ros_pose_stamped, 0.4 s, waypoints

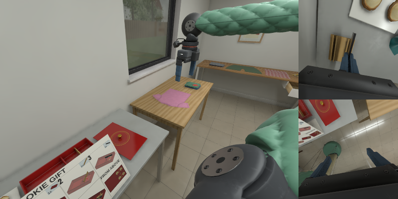R 414 -594 1387, 0 0 -100, 0 -100 0, 110. L 821 561 889, 0 0 -100, -98 -22 0, 4. Base. Head -45 30. Camera 125 -63 1591, 61 -61 -51, -70 -71 0
right_pose: {position: {x: 0.4142, y: -0.5935, z: 1.3865}, orientation: {x: -1.000, y: 0.000, z: 0.001, w: 0.001}}
right_gripper: {position: 0.1100}
left_pose: {position: {x: 0.8211, y: 0.5612, z: 0.8891}, orientation: {x: -0.781, y: 0.625, z: 0.001, w: 0.002}}
left_gripper: {position: 0.0037}
base: {forward: 0.0000, left: 0.0000, turn_left: 0.000}
head: {pan: -0.777, tilt: 0.527}

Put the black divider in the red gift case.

right_pose: {position: {x: 0.4141, y: -0.5940, z: 1.3865}, orientation: {x: -1.000, y: 0.001, z: 0.001, w: 0.001}}
left_pose: {position: {x: 0.8215, y: 0.5046, z: 0.9491}, orientation: {x: -0.781, y: 0.625, z: -0.003, w: 0.000}}
left_gripper: {position: 0.0000}
base: {forward: 0.0000, left: -0.0005, turn_left: -0.001}
